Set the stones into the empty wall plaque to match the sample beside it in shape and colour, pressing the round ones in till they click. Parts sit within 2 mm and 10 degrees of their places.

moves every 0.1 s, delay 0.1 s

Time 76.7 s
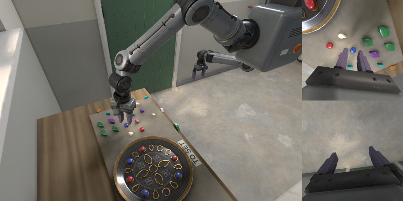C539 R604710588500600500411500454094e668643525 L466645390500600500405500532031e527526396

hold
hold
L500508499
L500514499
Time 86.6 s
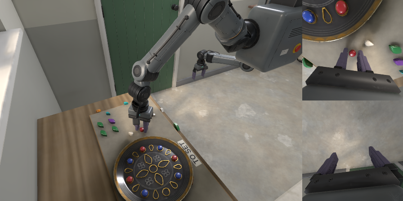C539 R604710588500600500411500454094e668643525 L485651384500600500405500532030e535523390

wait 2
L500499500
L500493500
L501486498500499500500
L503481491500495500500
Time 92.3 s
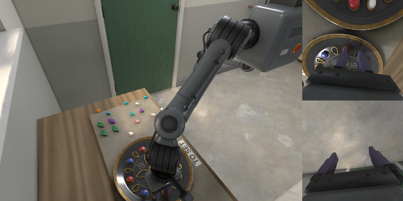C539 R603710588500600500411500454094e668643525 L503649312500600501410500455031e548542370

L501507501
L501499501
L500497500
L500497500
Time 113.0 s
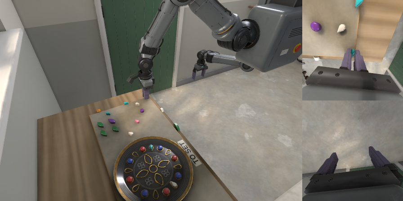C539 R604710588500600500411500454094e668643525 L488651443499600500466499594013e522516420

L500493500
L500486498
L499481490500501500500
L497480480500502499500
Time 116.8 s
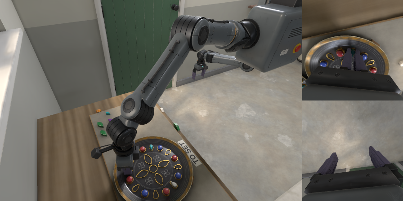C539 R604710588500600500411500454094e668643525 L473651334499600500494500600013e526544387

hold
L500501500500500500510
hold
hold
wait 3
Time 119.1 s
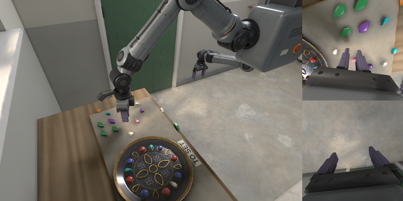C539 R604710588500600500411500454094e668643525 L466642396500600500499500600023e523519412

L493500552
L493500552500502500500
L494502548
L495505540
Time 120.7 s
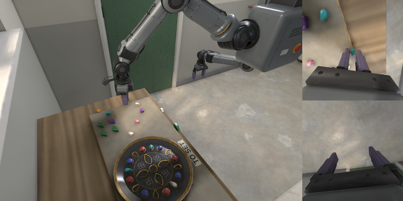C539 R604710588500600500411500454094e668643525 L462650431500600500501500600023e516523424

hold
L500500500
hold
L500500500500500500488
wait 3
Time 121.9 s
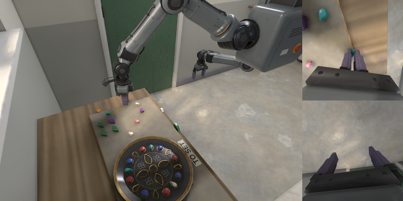C539 R604710588500600500411500454094e668643525 L462651431500600500501500600013e515524423

L502481492500495500500
L506481482500490500500
L509485470500487500500
L512491461500484499500
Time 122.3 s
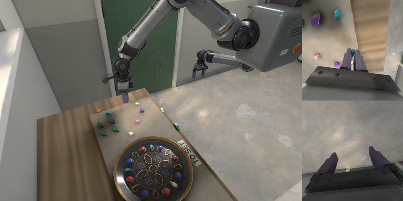C539 R603710588500600500411500454094e668643525 L463643425499600500491500600013e519519421

L514496455500482499500
L515499452500482500500
L515500452500482500500
L515501452500481500500
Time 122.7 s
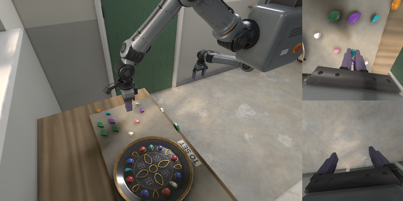C539 R603710588500600500411500454094e668643525 L468641408500600500468500595013e525516412

L515500452500481500500
L515500451500481500500
L515500451500481500500
L515500452499482500500
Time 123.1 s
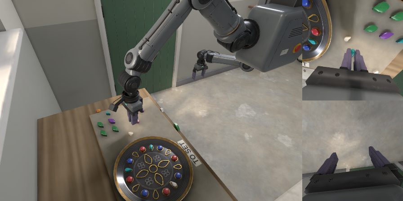C539 R604710588500600500411500454094e668643525 L476642384500600501439499579013e530516403

L514500452499482500500
L515500452500481500500
L515500452500481500500
L515500451500481500500
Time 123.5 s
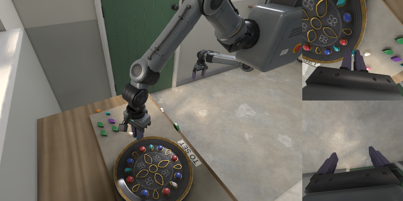C539 R603710588500600500411500454094e668643525 L483642363499600500419499559013e534519395

L515500452500481500500
L515500452500481500500
L514500452500482500500
L514500452499482500500
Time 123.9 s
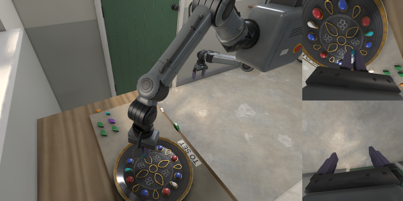C539 R604710588500600500411500454094e668643525 L489642341499600501406499533013e539524386

L515501453499482500500
L514502455500482500500
L512505461500484500500
L510508468500487500500
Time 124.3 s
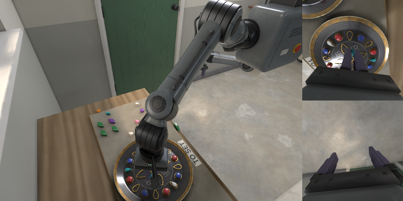C539 R604710588500600500411500454094e668643525 L496642321499600501400499506013e543533377

L507510479499491500500
L503509488499494500500
L501505495
hold
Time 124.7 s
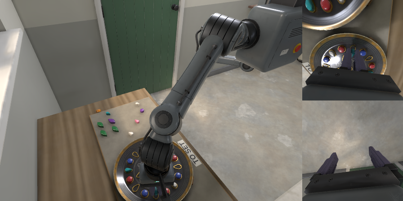C539 R604710588500600500411500454094e668643525 L498646313499600500400499494013e544541373

hold
L500505500500500500493
L500510500500500500493
L500510500500500500493
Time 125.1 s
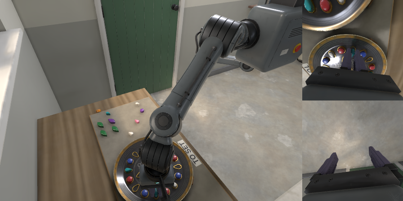C539 R603710588500600500411500454094e668643525 L498648313499600500400499493013e544542372

L500508500
L499507500
L500506500
L500503500
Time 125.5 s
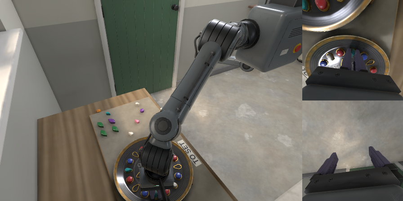C539 R603710588500600500411500454094e668643525 L498651313499600500400499493013e543545372

L500502500
hold
hold
hold
L500500500
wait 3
L500500500500500500510
hold
hold
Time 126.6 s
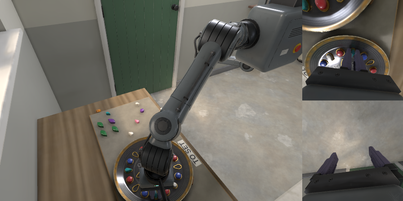C539 R604710588500600500411500454094e668643525 L498651312499600500400499494013e543545372

hold
L500498500
L500492500
L499486503500498500500
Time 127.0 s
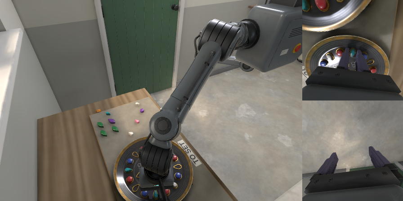C539 R604710588500600500411500454094e668643525 L498650313499600500400499494023e543544372

L494483511500495500500
L488485521500492500500
L482490531500489500500
L478495539501488499500
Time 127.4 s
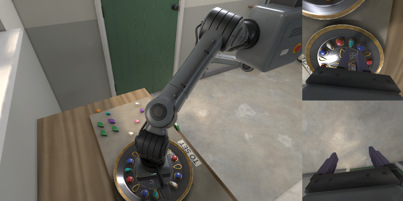C539 R604710588500600500411500454094e668643525 L494643319499600500401499484023e544538374

L475498542501487499500
L474500544500486500500
L475500544500486500500
L475500544500487500500
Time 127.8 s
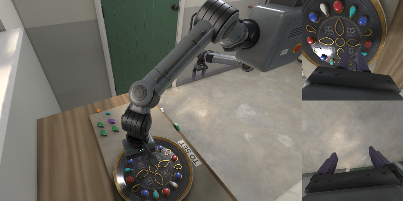C539 R603710588500600500411500454094e668643525 L483643338500600500407499464023e541533379

L475500544501487500500
L475500544501486500500
L474500543500486500500
L474500544500486500500
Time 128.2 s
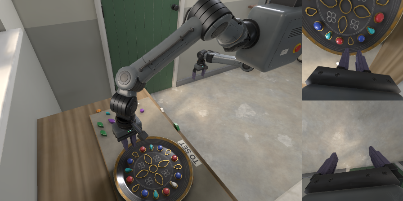C539 R604710588500600500411500454094e668643525 L472642357499600500416500446023e537532382

L475500544500486500500
L475500544500487500500
L475500544501487500500
L474500543501486500500
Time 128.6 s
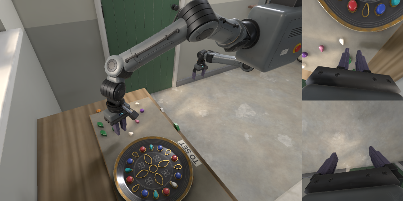C539 R604710588500600500411500454094e668643525 L461642376499600500429500429023e530535386

L474500543500486500500
L475500544500487500500
L475501543500487500500
L477502540500487500500
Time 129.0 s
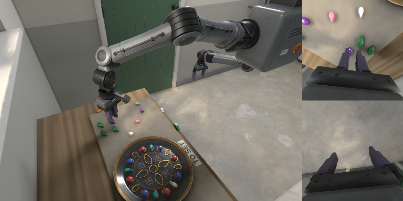C539 R603710588500600500411500454094e668643525 L450642396499600500445500416023e521541393

L480504534500489500500
L484506526500492500500
L490508517500494500500
L495507510500496500500
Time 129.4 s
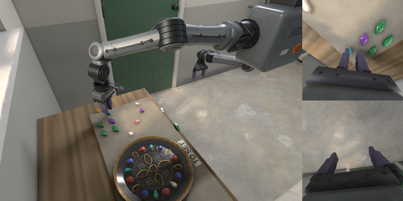C539 R603710588500600500411500454094e668643525 L442644409500600500459500409023e513550401

L498504504
hold
hold
hold
L500507500
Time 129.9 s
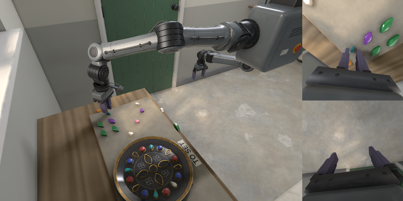C539 R604710588500600500411500454094e668643525 L441646411500600500461500408023e512553403

L501514500
L502514500
L501509500
L500504500
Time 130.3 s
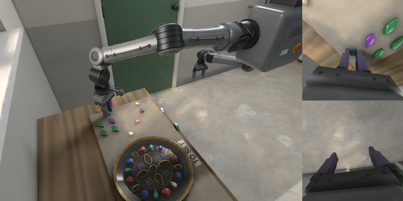C539 R604710588500600500411500454094e668643525 L441651411500600500461500408023e511555403

L499501500
hold
hold
L500500500500500500488
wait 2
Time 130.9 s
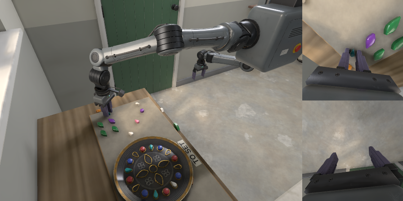C539 R604710588500600500411500454094e668643525 L441651411500600500461500408023e511556403

hold
hold
hold
L500499500
L500493500
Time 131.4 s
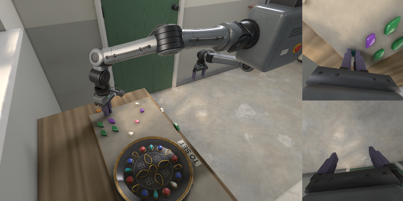C539 R604710588500600500411500454094e668643525 L441651411500600500461500408013e511556403

L501486499500502500500
L506481494500509500500
L512481488500517500500
L521485480500524500500
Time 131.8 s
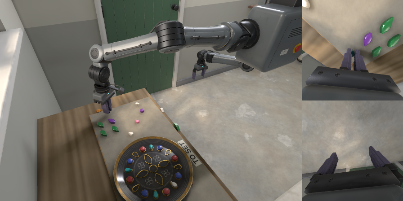C539 R603710588500600500411500454094e668643525 L442646410500600500456500410013e513551402

L529491473500529500500
L534496468500531500500
L536499467500532500500
L536500467500533499500
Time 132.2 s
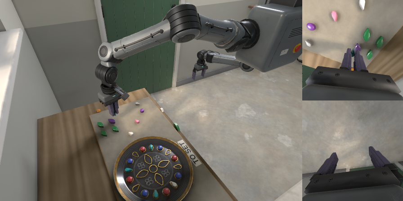C539 R604710588500600500411500454094e668643525 L454641399499600500423499436013e523538393

L535500467500534499500e523474492
L535500467500534500500
L535499466500533500500
L535500466500533500500
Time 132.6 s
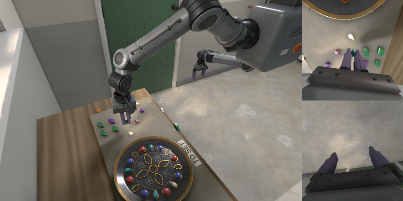C539 R603710588500600500411500454094e668643525 L469642384500600500402500482013e533527389

L535500467500533500500
L535500467500534500500
L535500467500534500500
L535500467500533500500
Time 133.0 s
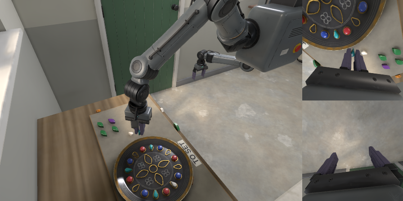C539 R604710588500600500411500454094e668643525 L485642370499600500406499533013e541519387

L535500466500533500500
L535500466500534500500
L535500467500533500500
L535501468500533500500
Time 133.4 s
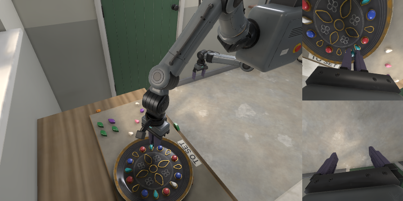C539 R604710588500600500411500454094e668643525 L501642355500600500434499575013e546515388

L533502469500532500500
L528505473500528500500
L523508478500523500500
L515509485500517500500
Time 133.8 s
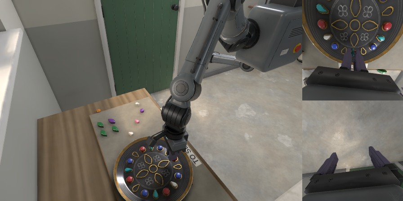C539 R604710588500600500411500454094e668643525 L515643341500600501475499597013e547516386

L509509492499511500500
L504505497499505500500
L501502499
L499500499500500500500
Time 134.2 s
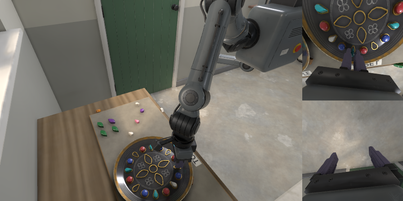C539 R604710588500600500411500454094e668643525 L520646337500600500493500600013e546519385

L500500500
L500501500500500500493
L500505501500501500493
L500509501500501500493
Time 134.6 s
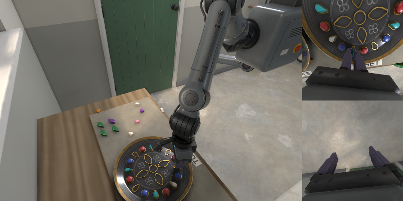C539 R604710588500600500411500454094e668643525 L520646337500600500494500600013e546519385

L500509500
L500508500
L500507500
L500506500
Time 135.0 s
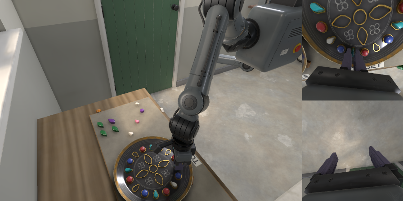C539 R604710588500600500411500454094e668643525 L520650337500600500494500600013e545521383

hold
L501502500
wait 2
L500500500
hold
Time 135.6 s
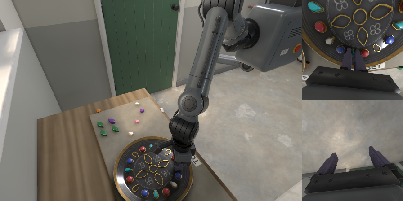C539 R603710588500600500411500454094e668643525 L520651337500600500494500600013e544522383

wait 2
L501500500500500500510
hold
L500500500
hold
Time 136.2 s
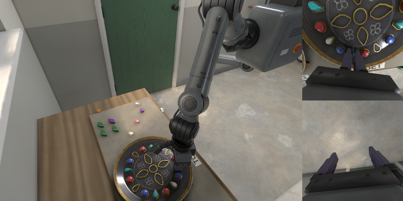C539 R603710588500600500411500454094e668643525 L520651337500600500494500600013e544522383

hold
hold
L500498500
L500492500
L499486503500501500500
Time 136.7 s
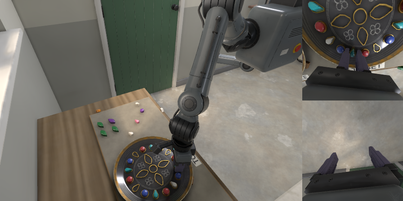C539 R604710588500600500411500454094e668643525 L520650337500600500494500600023e544521383

L495483512500502500500
L489485522500503500500
L485490532500504500500
L482495539500505500500
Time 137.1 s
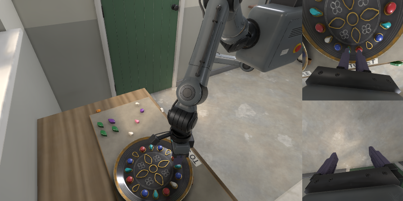C539 R604710588500600500411500454094e668643525 L518645341500600500496500600023e545516388

L480498543500505500500
L479500545501505500500
L480500545501505500500
L480500545500505500500
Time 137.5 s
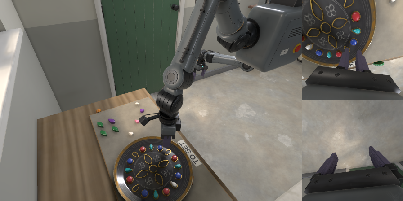C539 R604710588500600500411500454094e668643525 L509643361500600500505500600023e541511397

L479500545500505500500
L479500545500506500500
L479499545500506500500
L479500545500505500500
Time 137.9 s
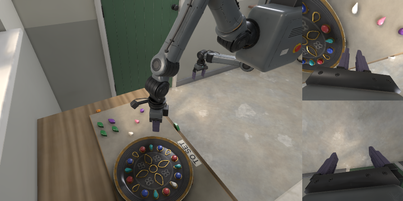C539 R604710588500600500411500454094e668643525 L500643380500600500513500599023e538508404

L479500545500505500500
L479500545501505500500
L479500545501505500500
L480500545500505500500
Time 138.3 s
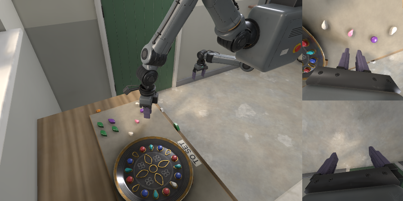C539 R604710588500600500411500454094e668643525 L490642400500600500521500598023e534508410

L480500544500505500500
L481502541500505500500
L483504535500505500500
L487506527500504500500
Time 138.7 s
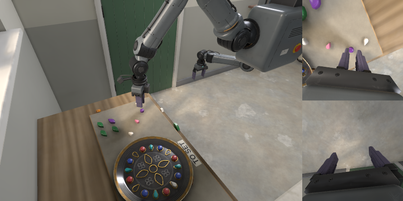C539 R604710588500600500411500454094e668643525 L482642417500600500527500596023e528511415

L491507518
L496507511500501500500
hold
L500501501
